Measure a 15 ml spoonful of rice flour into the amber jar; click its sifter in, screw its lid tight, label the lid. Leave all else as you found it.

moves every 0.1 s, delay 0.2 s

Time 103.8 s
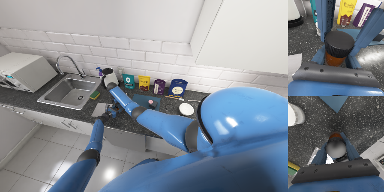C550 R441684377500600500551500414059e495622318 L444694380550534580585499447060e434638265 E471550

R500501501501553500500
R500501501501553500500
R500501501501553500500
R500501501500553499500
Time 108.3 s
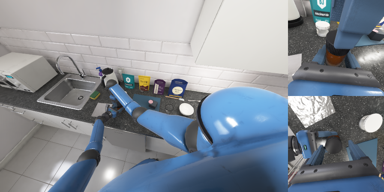C550 R442675382498600509532492595078e496623318 L444694380550534580585500447057e434638264 E471550

R513476542524478496500
R517475541524478492500
R520474539524480489500
R523472537524481485500
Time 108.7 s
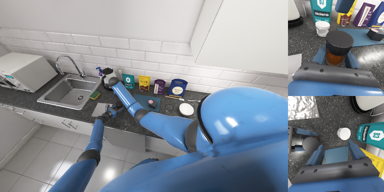C550 R447664399495592540500460592078e500627316 L444694380550534580585500447057e434638264 E471550

R526472534523482482500
R529473531521484479500
R531474528520486477500
R531476525518488474500
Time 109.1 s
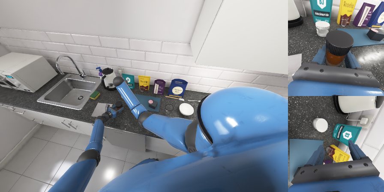C550 R457652415499573568463436568078e505631314 L444694380550534580585500447057e434638264 E471550

R532480521516490471500
R532483518513491470500
R531487515510492469460
R530491513508494468460
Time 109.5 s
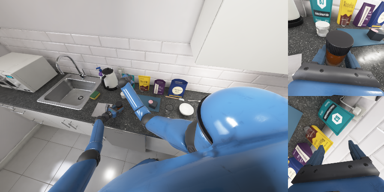C550 R472642426511551586428445542078e509634313 L444694380550535580585500447057e434638264 E471550

R529496511505495467460
R527502508502496466500
R526507505500498466460
R523514502497499467465
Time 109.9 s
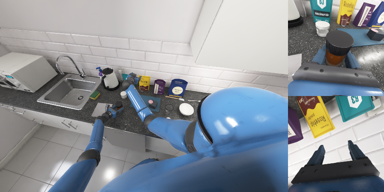C550 R485639431523533591406484529068e513637312 L444694380550535580585500447057e434638264 E471550

R521519500494499467500
R519525496492500467500
R517530492489501468500
R515535486487503469500
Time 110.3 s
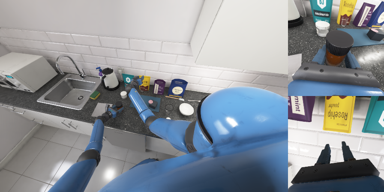C550 R495646432536523590410535526031e515638311 L444694380550535580585500447057e434638264 E471550

R514539480485504470500
R511540472483505472500
R510540465482507474500
R508539458482509476500
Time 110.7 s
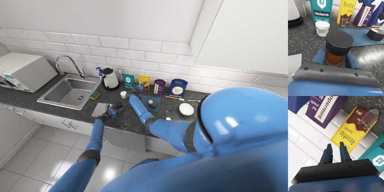C550 R502663425550522584439577517026e515639309 L444694380550535580585500447057e434638264 E471550

R505535453482510479500
R503529453484510483500
R502522457487509486500
R501515467490507490500
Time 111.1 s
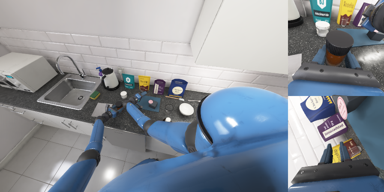C550 R504679406568522570471596499026e512639306 L444694380550534580585500447057e434638264 E471550

R501509479494505495500
R500504490497503498500
hold
hold
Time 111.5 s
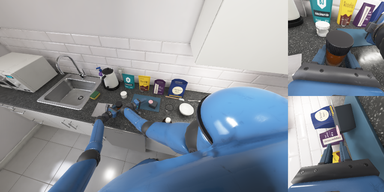C550 R505685393577520561484598488026e509639303 L444694380550534580585500447057e434638265 E471550

hold
hold
R503502501
R507504503
R511507505
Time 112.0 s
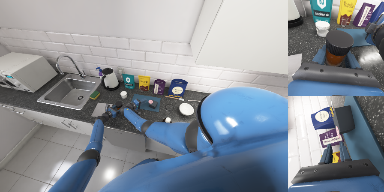C550 R505685393577520560483598488026e509639304 L444694380550534580585500447057e434638264 E471550

R514508507
R515507509
R514506508499500500500
R511504506
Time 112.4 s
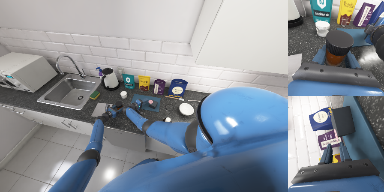C550 R510688395577521560483598488026e510639305 L444694380550535580585500447057e434638264 E471550

R507502504500500500474
R503501502
hold
hold
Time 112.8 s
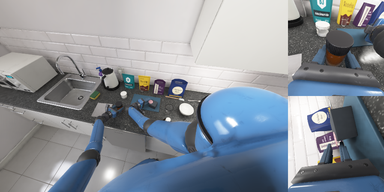C550 R514690398577521560484598487024e512639307 L444694380550534580585500447057e434638264 E471550

hold
hold
R499501499499500501500
R499500499501500505500
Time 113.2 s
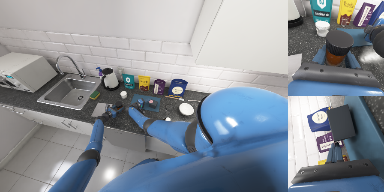C550 R515689398577520560484598488001e511639307 L444694380550535580585500447057e434638264 E471550

R499500499504500509500
R500499498507499514500
R500498499509499519500
R500498499511500521500
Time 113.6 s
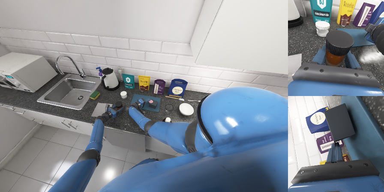C550 R515689398575524562475597493000e513640305 L444694380550534580585500447057e434638264 E471550

R501498499512500522500
R501498500512499522500
R502498500512499522500
R502498500512499521500
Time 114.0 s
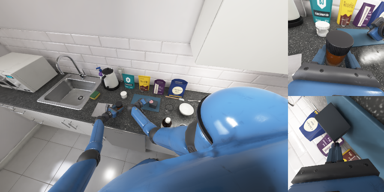C550 R515688397566535567446584510000e520646297 L444694380550534580585500447057e434638265 E471550

R502497501512499521500
R503497501512499521500
R503497500513500521500
R503498500513500521500
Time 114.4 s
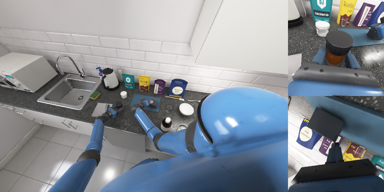C550 R516687397553542574422559522000e528650289 L444694380550534580585500447057e434638265 E471550

R504498500513499521500
R504497499513499521500
R504498499512500521500
R504499499512500521500
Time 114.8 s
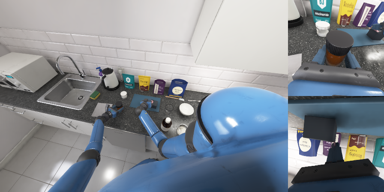C550 R517686396538542582408525530000e534652281 L444694380550534580585500447057e434638264 E471550

R504499498512500519500
R503497498509500515500
R503494499506500511500
R502493499
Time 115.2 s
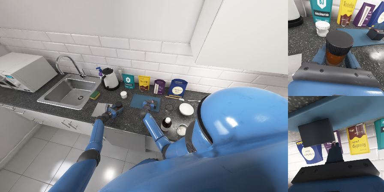C550 R518685396526536589406491532000e539654273 L444694380550535580585500447057e434638264 E471550

R502493499501500501500
R502494499
R501496499
R500498500
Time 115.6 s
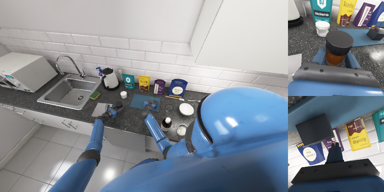C550 R519682395524535591407483531000e540654271 L444694380550535580585500447057e434638265 E471550

hold
hold
hold
R500496500499500498500
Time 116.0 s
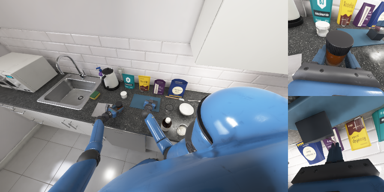C550 R519682395524535591407483531000e540654270 L444694380550534580585500447057e434638264 E471550

R499492499498499495500
R494487499497497491500
R487482498497494488500
R474480494499487485500
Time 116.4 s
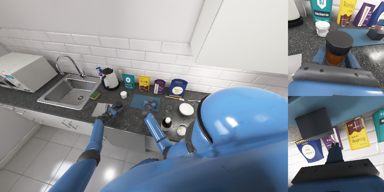C550 R519679395525535590405489530000e540654270 L444694380550534580585500447057e434638264 E471550

R462480490502480483500
R452480485504474482500
R444480482506471481500
R441481481506470482500
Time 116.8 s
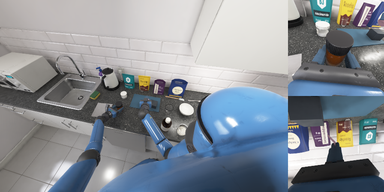C550 R505671391511530595401512507000e541654269 L444694380550534580585500447057e434638264 E471550

R440482482504471484500
R441487487499473487500
R440491494494474492500
R439496499489476499500
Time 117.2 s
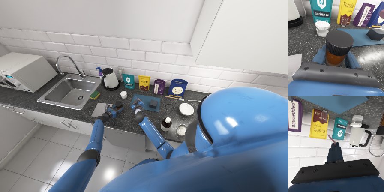C550 R480663383476526594413538467000e543654265 L444694380550534580585500447057e434638265 E471550

R438502500485478504500
R441505497485481509500
R448507494488485512500
R463507493492491510500
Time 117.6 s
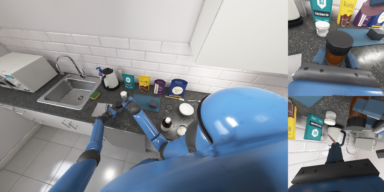C550 R453662382447540575430530434000e535653276 L444694380550534580585500447057e434638264 E471550

R478505493497495508500
R490503496
R498502499
R500500500
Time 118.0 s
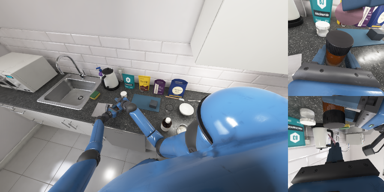C550 R439665379433538564436514424000e530652281 L444694380550534580585500447057e434638264 E471550

R500500500499500500500
hold
hold
hold
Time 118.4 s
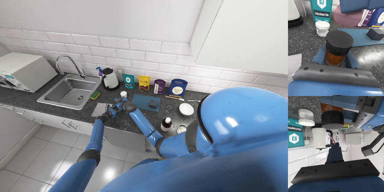C550 R439665379433538563436514424000e530652281 L444694380550534580585500447057e434638264 E471550

R500502500504500498500
R499505499508500495500
R498507498511500492500
R498508499513500490500
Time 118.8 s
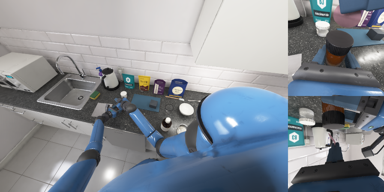C550 R439665379433537565437518425000e530652281 L444694380550534580585500447057e434638264 E471550

R499509499514500489500
R499509498514499489500
R499508498514499490500
R498508498513500491500
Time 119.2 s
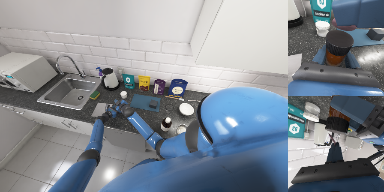C550 R438669379439533572442542431000e530652280 L444694380550534580585500447057e434638265 E471550

R498507499508500495500
R499505499502500500500
R501503500494500506500
R501502501487500511500
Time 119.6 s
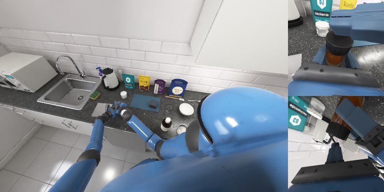C550 R437672378441528576447558438000e530652279 L444694380550534580585500447057e434638264 E471550

R501501502484500513500
R502501502483500514500
R502502501484499514500
R501502502484500513500
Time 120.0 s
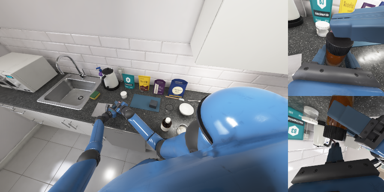C550 R438673378436532570439536429000e530652279 L444694380550535580585500447057e434638264 E471550

R501503502485500512500
R501503501488500510500
R501506500493500506500
R500507500497500502500
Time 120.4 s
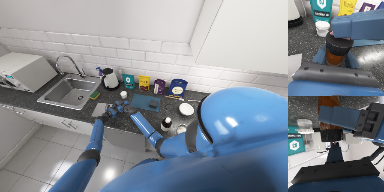C550 R438675379430534562435506424000e530652281 L444694380550535580585500447057e434638264 E471550

R500508499499500500500
hold
R500507499
R500504499
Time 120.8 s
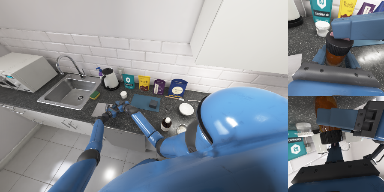C550 R438675380428533561435500424000e530652282 L444694381550535580585500447057e433638265 E471550

R500501499
R500498499499500499522
R500497499
L500500500500500500500
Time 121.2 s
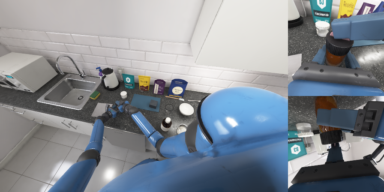C550 R438675379428534561435500424000e531652281 L444694380550534580585500447057e434638264 E471550

R500497500
hold
hold
hold
hold
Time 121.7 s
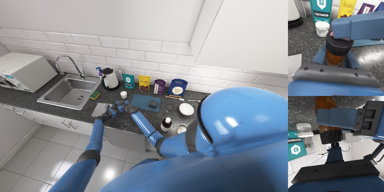C550 R438675379429535561435500424000e530652281 L444694380550534580585500447057e434638264 E471550

hold
hold
hold
R498500498
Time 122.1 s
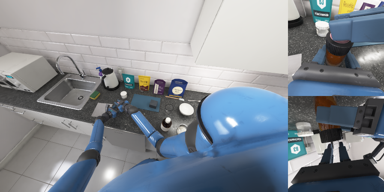C550 R438674379428534561435500424022e530652281 L444694380550534580585500447057e434638265 E471550

R496499495
R495497494
R496496494
R502496497
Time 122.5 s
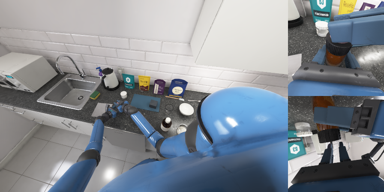C550 R437674378428535561435500424022e530652281 L444694380550534580585500447057e434638264 E471550

R508498502
R511501505
R512503506
R508506503
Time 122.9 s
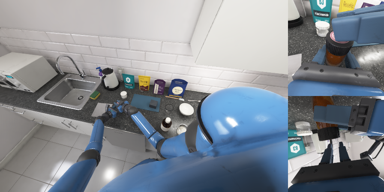C550 R439673378429535561435500424022e531652280 L444694380550534580585500447057e434638265 E471550

R503509501
R500508500
R499505500
hold
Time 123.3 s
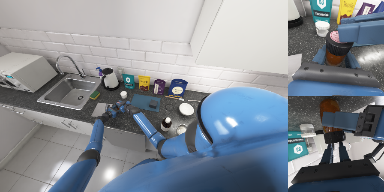C550 R442676379428534561435500424022e532652280 L444694380550534580585500447057e434638264 E471550

R500501500
R500492500
R500483500 L500500500501500500527
R500481500
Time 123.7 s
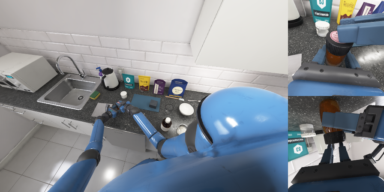C550 R441676379428534561435500424022e532652280 L444694380550535579585500447057e434638265 E471550

R500485500
R500491500
hold
hold
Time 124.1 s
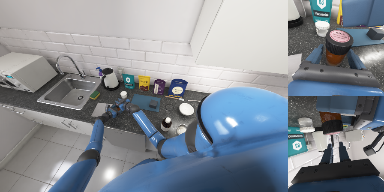C550 R442668379429535561435500424022e532652280 L444694380550534580585500447084e434638264 E471550

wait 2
R502497498 L498497497
R505493496 L495494493
R508489492 L492489488499500499500
R511486489 L491484483
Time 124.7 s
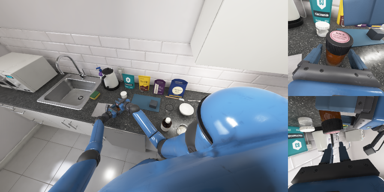C550 R442668378428535561435500424022e532652279 L444694380550534580585500447084e434639263 E471550

R515482486 L490479479
R517479483500499500500 L490476477
R518478482 L493474475
R518478483 L496475475
